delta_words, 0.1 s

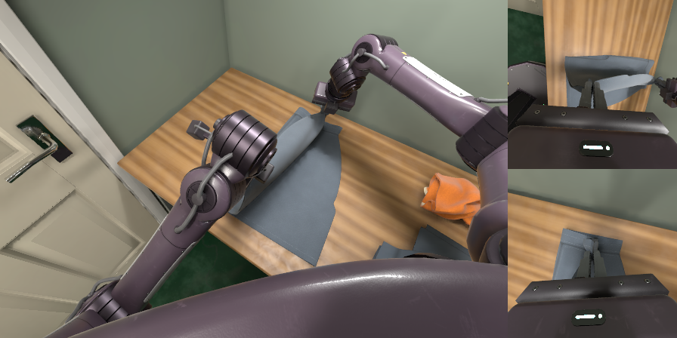R 227 572 590, 3 92 39, 96 8 -26, 6. L -13 441 279, 0 92 39, 55 -32 77, 4. Base. Head -14 57. Camera 1494, 0 84 54, 100 1 0

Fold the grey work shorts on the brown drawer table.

R left 2 away 2 tipaway 0 open 2 L left 3 away 1 tipaway 0 close 3 B492492500 E500500
